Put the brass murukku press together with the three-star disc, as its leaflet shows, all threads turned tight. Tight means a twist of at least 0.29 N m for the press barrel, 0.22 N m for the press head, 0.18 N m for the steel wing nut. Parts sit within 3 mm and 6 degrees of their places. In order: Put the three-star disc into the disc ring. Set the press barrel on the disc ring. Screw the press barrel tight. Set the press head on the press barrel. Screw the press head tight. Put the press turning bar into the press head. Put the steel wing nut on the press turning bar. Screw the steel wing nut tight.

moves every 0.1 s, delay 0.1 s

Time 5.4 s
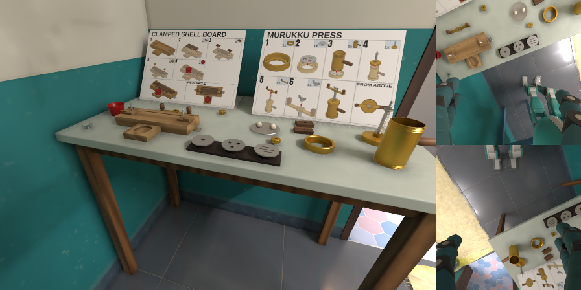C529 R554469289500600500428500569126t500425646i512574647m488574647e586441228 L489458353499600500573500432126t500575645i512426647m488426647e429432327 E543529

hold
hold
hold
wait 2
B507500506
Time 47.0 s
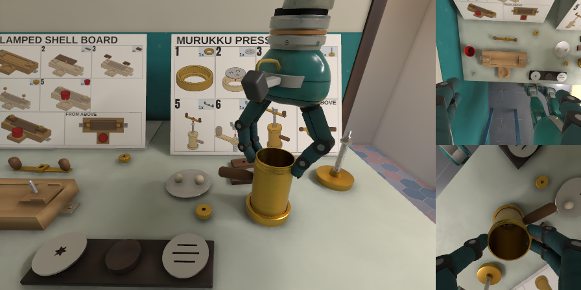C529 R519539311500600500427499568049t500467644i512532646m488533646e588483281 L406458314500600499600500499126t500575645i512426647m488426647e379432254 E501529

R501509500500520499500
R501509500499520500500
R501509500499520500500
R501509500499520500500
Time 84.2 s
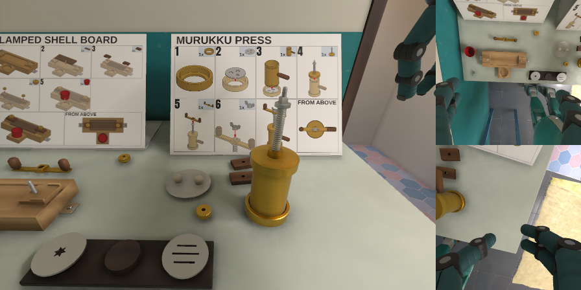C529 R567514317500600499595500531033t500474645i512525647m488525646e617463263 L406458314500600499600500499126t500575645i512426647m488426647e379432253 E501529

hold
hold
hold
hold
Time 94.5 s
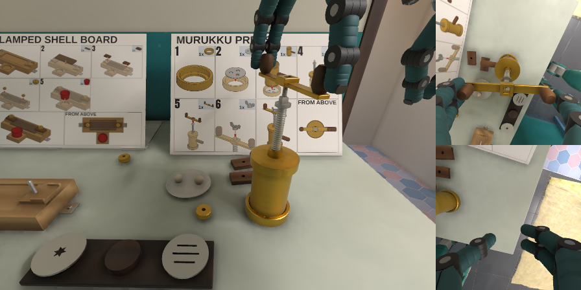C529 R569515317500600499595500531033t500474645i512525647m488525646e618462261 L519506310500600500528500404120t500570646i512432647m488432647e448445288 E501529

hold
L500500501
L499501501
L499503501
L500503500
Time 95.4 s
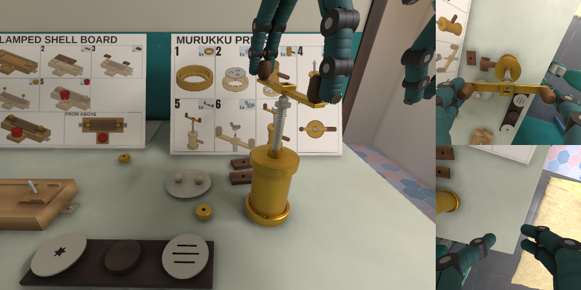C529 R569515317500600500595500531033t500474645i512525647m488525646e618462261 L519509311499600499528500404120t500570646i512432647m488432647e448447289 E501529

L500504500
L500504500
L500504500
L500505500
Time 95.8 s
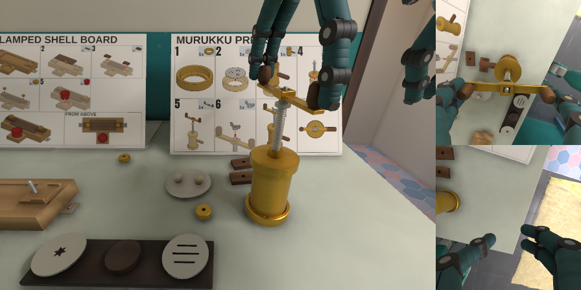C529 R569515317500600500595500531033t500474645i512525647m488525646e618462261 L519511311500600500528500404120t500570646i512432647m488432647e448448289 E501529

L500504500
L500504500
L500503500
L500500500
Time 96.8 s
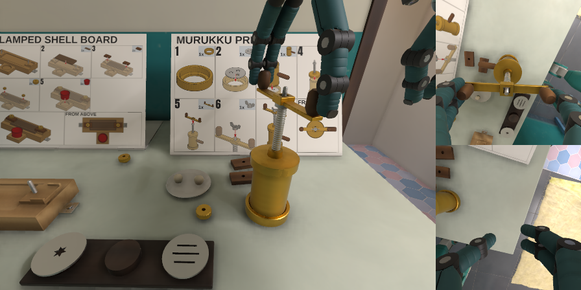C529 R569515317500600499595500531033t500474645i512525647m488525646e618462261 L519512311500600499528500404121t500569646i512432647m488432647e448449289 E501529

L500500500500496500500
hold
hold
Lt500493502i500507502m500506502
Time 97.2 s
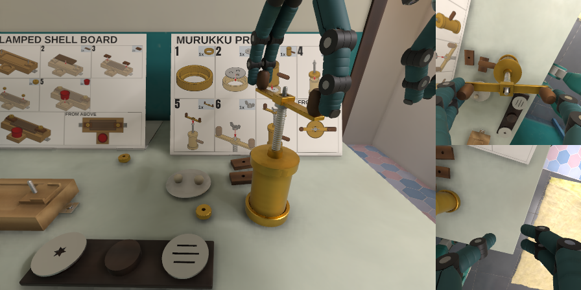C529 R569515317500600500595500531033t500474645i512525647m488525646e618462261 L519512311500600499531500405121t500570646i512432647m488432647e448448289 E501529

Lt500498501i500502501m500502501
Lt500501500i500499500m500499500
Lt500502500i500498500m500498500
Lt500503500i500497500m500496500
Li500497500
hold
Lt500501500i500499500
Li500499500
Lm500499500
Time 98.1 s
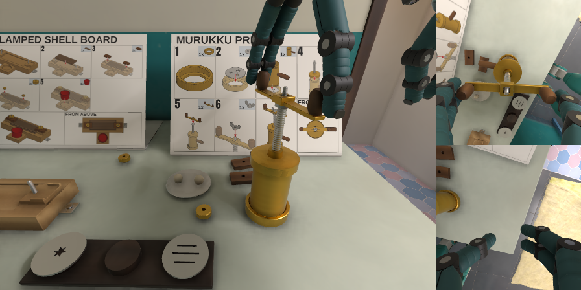C529 R569515317500600500595500531033t500474645i512525647m488525646e618462261 L519512311500600499531500405126t500575646i512427647m488427647e448448289 E501529

L500498500
L500491500
L500482500
L500478500
L499479500500499500500
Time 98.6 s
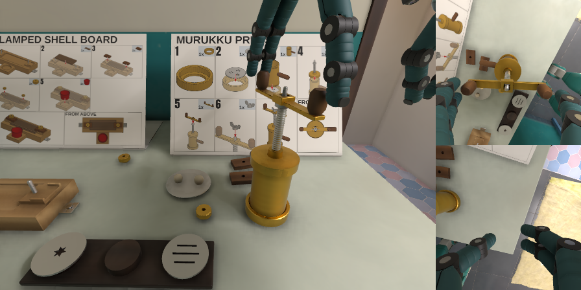C529 R569515317500600499595500531033t500474645i512525647m488525646e618462261 L519508311500600500531500405126t500575646i512426647m488426647e448446289 E501529

L494485499500496500500
L488492499500491500500t500496500i500504500m500504500
L476496497500483500500t500488500i500512500m500512500
L464497496500475500500
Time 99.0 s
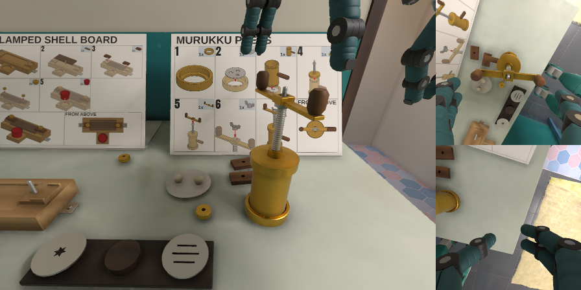C529 R569515317500600500595500531033t500474645i512525647m488525646e618462261 L516501310500600500538500407126t500574646i512427647m488427647e446443288 E501529

L452498494500468500500t500490499i500510499m500509499
L443500493500462500500t500493499i500510499m500509499
L439502493500458500500t500494500i500511500m500510500
L439503493499457500500t500495500i500512500m500511500e444492481
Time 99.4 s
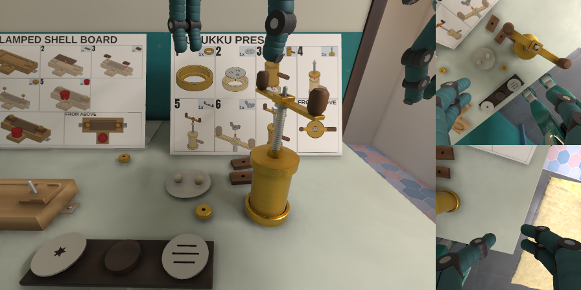C529 R569515317500600500595500531033t500474645i512525647m488525646e618462261 L496500308500600500576500435102t500560646i512442647m488441647e425440286 E501529

L440506492499457500500t500494500i500513500m500511500
L440510492500457500500t500493500i500512500m500511500
L440516493500457500500t500492500i500512500m500511500
L441518493500457500500t500492500i500512500m500511500
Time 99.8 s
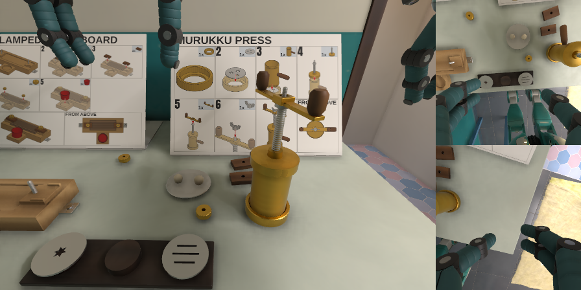C529 R569515317500600500595500531033t500474645i512525647m488525646e618462261 L469503304500600500600500495082t500553646i512456646m488454647e401438276 E501529

L442519493499457500500t500491500i500512500m500512500
L442519493499457500500t500491500i500512500m500512500e462503464
L441519493500457500500t500491500i500512500m500512500e466503462
L441519494500457500500t500489500i500512500m500513500e469504461
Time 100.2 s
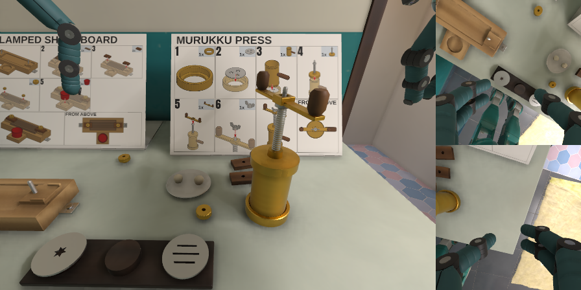C529 R569515317500600500595500531033t500474645i512525647m488525646e619462261 L443512301500600499582500557058t500543646i512470647m488467647e382440261 E501529

L442519493500457500500t500488500i500505500m500512500
L442518494500457501500t500488500i500505500m500506500
L442519493500458501500t500488500i500503500m500504500
L442519494500458500500t500497500i500501500m500502500
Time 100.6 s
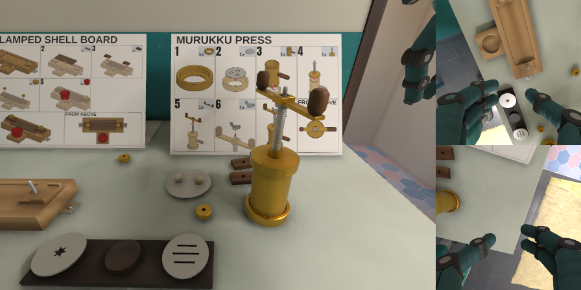C529 R569515317500600500595500531033t500474645i512525647m488525646e619462261 L417520297500600499530501596034t500530646i512479647m488480647e369443244 E501529

L441519493500457500500t500496499i500505499m500505499
L442519493500458500500t500496500i500501500m500501500
L442519493500458500500t500496499i500502499m500502499
L442519494500458500500t500493498i500504499m500504498
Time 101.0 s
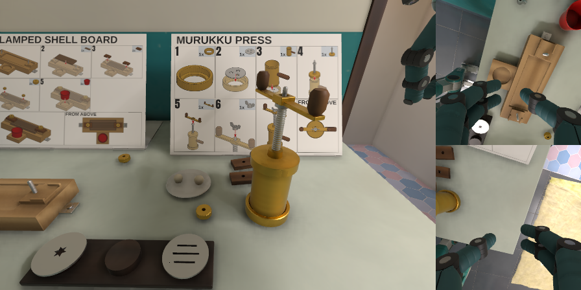C529 R569515317500600500595500531033t500474645i512525647m488525646e619462261 L391528294500600499466501594024t500524645i512483646m488483647e364444230 E501529

L444519494500459501500t500499500i500499500m500499500
L449518494500462501500t500497499i500502499m500502499
L456515495500468501500t500500501i500497501m500497501
L467512496501476500500t500499500i500501500m500501500
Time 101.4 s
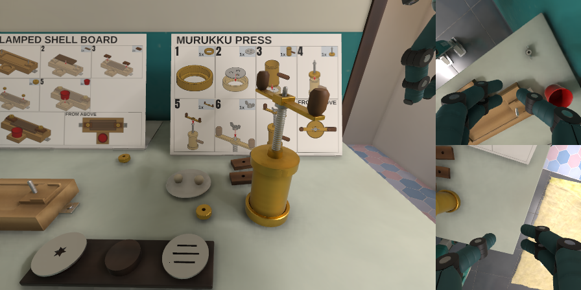C529 R569515317500600500595500531033t500474645i512525647m488525646e619462261 L366537291500600499417500556019t500520645i512484646m488484646e362445225 E501529

L479509497501484500500t500496499i500503499m500503499
L487508498500490501500t500500501i500499501m500498501
L491514500500493501500m500497501
L493522500500494500500t500502501i500497501
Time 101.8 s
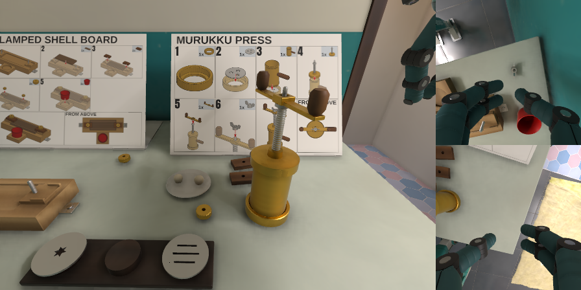C529 R569515317500600500595500531033t500474645i512525647m488525646e619462261 L355541289500600500405500531015t500517644i512485645m488485646e362446225 E501529

L496523500500496500500e502505511
L498519500e502503510
L500510501
hold
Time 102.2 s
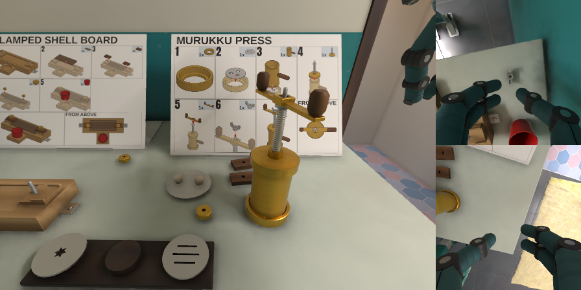C529 R569515317500600500595500531033t500474645i512525647m488525646e618462261 L353550289500600500403500525020t500519645i512482647m488482647e363449229 E501529

hold
hold
L498505498
L497510497
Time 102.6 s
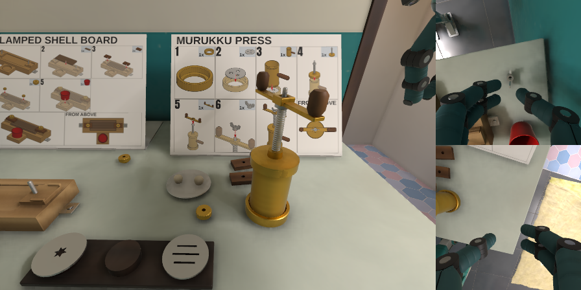C529 R569515317500600500595500531033t500474645i512525647m488525646e618462261 L353551289499600500403499525020t500519645i512482646m488482647e363449230 E501529

L496514497
L496515497
L498514497
L499511499
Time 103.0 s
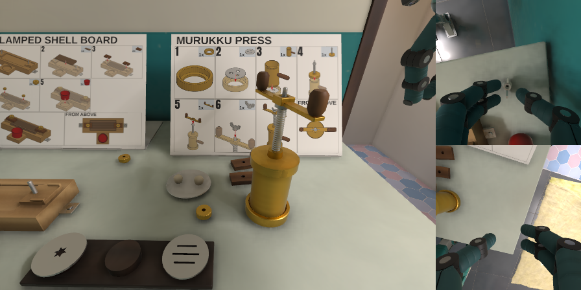C529 R569515317500600500595500531033t500474645i512525647m488525646e618462261 L352557288499600500403500525020t500519645i512482646m488482647e363451231 E501529

L500506500
hold
L500500500
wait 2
L500502500
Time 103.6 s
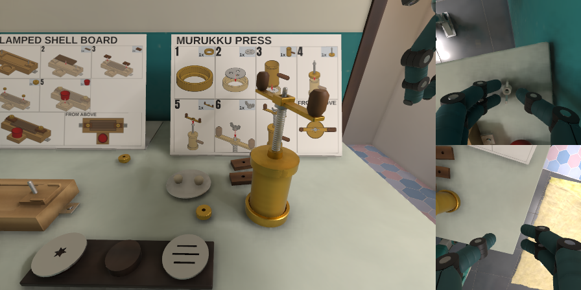C529 R569515317500600500595500531033t500474645i512525647m488525646e618462261 L352560288499600500403500525020t500519645i512482646m488482647e363453232 E501529

L500505500
L500506500
L500506500
L500500500
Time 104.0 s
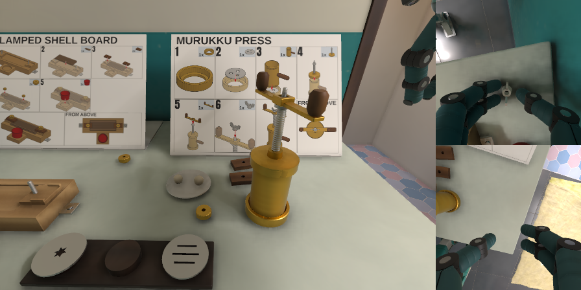C529 R569515317500600500595500531033t500474645i512525647m488525646e618462261 L351561288499600500403499525020t500519645i512482646m488482647e363453233 E501529

hold
hold
hold
hold
hold
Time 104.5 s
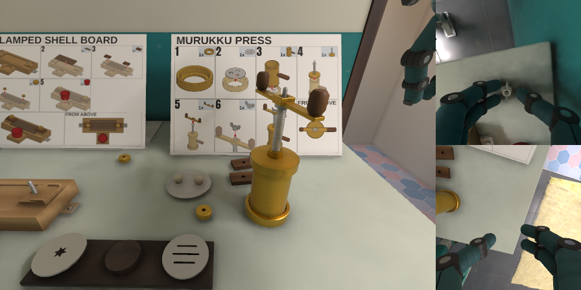C529 R569515317500600500595500531033t500474645i512525647m488525646e618462261 L351561288499600500403500525020t500519645i512482646m488482647e363453233 E501529

Lt500495500i500504500m500505500
hold
Li500505500m500505500
Lt500495500i500505500m500505500
Lt500495500i500505500m500505500
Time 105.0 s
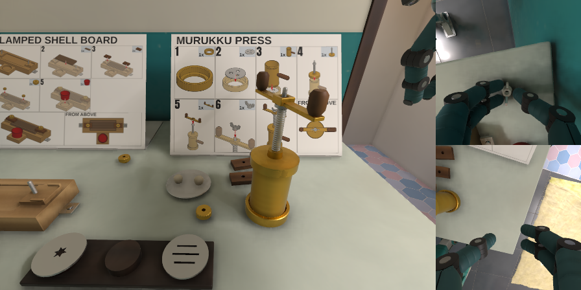C529 R569515317500600500595500531033t500474645i512525647m488525646e618462261 L352561288499600500403500525011t500515645i512486646m488487647e363453233 E501529

Li500505500m500505500
Lt500495500i500505500m500506500
Lt500498499i500501499m500502499
hold
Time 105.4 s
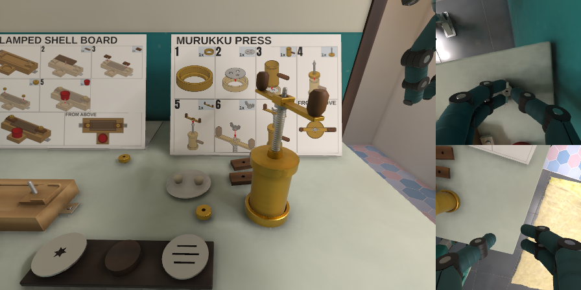C529 R569515317500600500595500531033t500474645i512525647m488525646e618462261 L352561288499600500403500525004t500511646i512490647m488490648e363453233 E501529

hold
Lm500501499
hold
hold
L501491500
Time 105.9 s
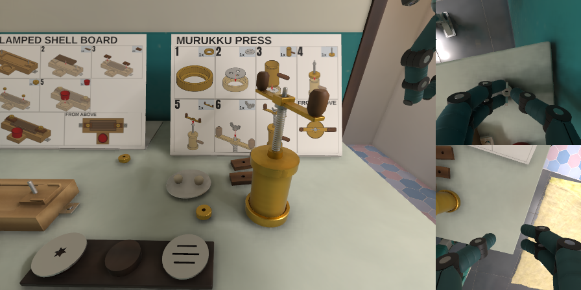C529 R569515317500600500595500531033t500474645i512525647m488525646e618462261 L351561288499600500403499525005t500511645i512489646m488489647e363453233 E501529

L502482500
L506476501
L511475501
L511480502500499500500
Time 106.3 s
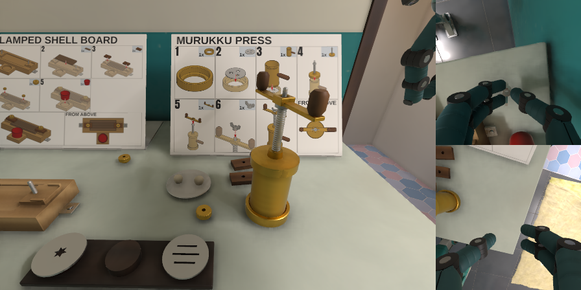C529 R569515317500600500595500531033t500474645i512525647m488525646e618462261 L353554288499600500403499525005t500511645i512489646m488489647e362450230 E501529

L512486502
L522486503
L534482504500499499500
L544481506499498499500
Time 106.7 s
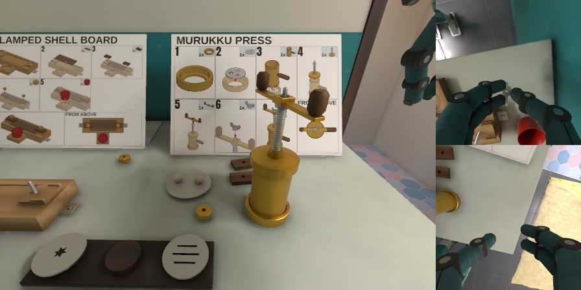C529 R569515317500600499595500531033t500474645i512525647m488525646e619462261 L360547289499600500403499524005t500511645i512489646m488489647e362447227 E501529

L551481507499498500500
L555481507500498500500
L554481507500498500500
L555481507500498500500
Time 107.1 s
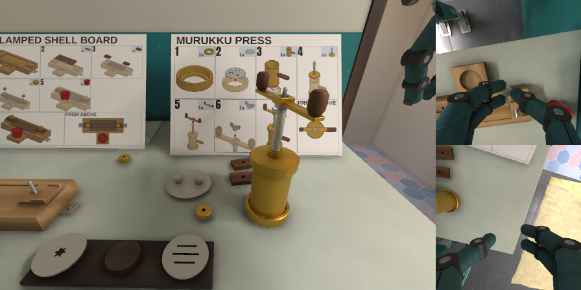C529 R569515317500600499595500531033t500474645i512525647m488525646e618462261 L381538292499600500402499521005t500511645i512489646m488489647e363446228 E501529

L555482507e508496524
L555482508499498499500e510495527
L554481508e513496530
L553483506499498500500e516498533
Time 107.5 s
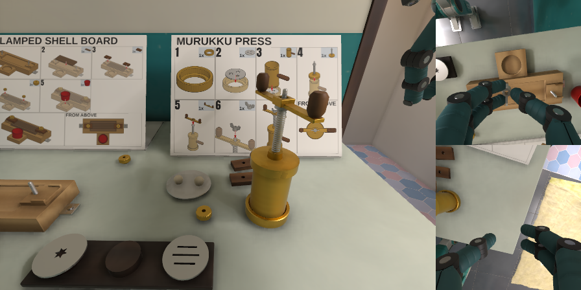C529 R569515317500600500595500531033t500474645i512525647m488525646e618462261 L406530296499600500402499518005t500511645i512489646m488489647e367445238 E501529

L554480507e519495533
L555482507500498500500e522496535
L555481508e526493535
L554483507500498500500e531493536
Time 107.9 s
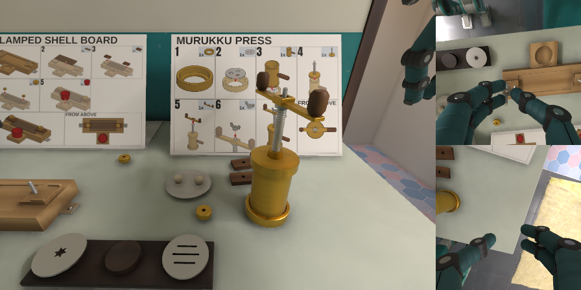C529 R569515317500600500595500531033t500474645i512525647m488525646e618462261 L430522299499600500401499516005t500511645i512489646m488489647e375443253 E501529

L554481507500498500500e534492534
L554481507500498499500e538492532
L555481508500498499500e540491529
L554482507500498500500
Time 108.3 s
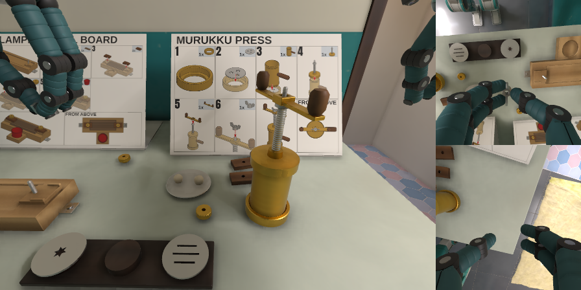C529 R569515317500600499595500531033t500474645i512525647m488525646e618462261 L454513302499600500401499513005t500511645i512489646m488489647e390439269 E501529

L554483507500498500500
L554483508
L555484508501498499500
L554487507
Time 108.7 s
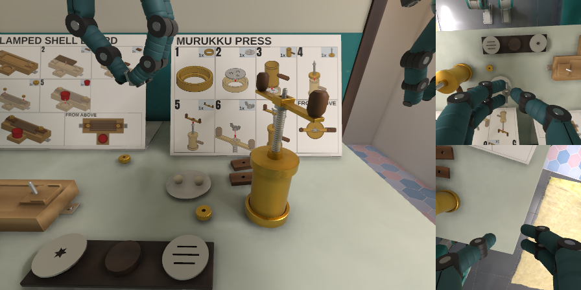C529 R569516317500600499595500531033t500474645i512525647m488525646e618463261 L478506306499600499401499510005t500511645i512489646m488489647e410436280 E501529

L552490506500498500500
L541495505
L529497504
L522498504501499499500
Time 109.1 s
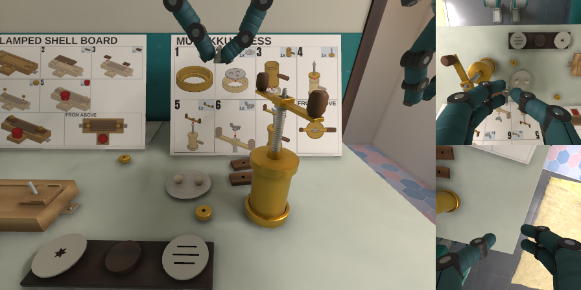C529 R569516317500600499595500531033t500474645i512525647m488525646e618462261 L500502309499600499400499507005t500511645i512489646m488489647e430435285 E501529

L522499503
L530501504
L536504505500499500500
L526509504
